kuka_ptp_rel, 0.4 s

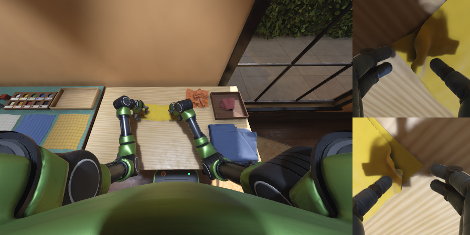R joints -24 7 98 17 -68 155, 515 7 840, 0 0 -100, -67 -75 0, 49, tips 0 -34 146, 12 32 147, -12 32 147. L joints 12 6 100 34 -83 124, 536 258 840, 0 0 -100, 69 -73 0, 48, tips 0 33 146, 12 -32 147, -12 -32 147. Torso joints 638. Base. Head 0 62. Camera 98 1 1625, 47 0 -88, 0 -100 0

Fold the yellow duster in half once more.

R: PTP_REL {A1 2.70, A2 4.45, A3 -3.26, A4 8.29, A5 -6.50, A6 -13.61}
R: GRIP(52.0)
R: SET_thumb({thumb_x 0.0, thumb_y -1.1, thumb_z 0.0})
R: SET_middle({middle_x 0.0, middle_y 1.0, middle_z 0.0})
L: PTP_REL {A1 6.16, A2 3.72, A3 -0.16, A4 3.66, A5 -8.95, A6 -6.54}
L: GRIP(49.4)
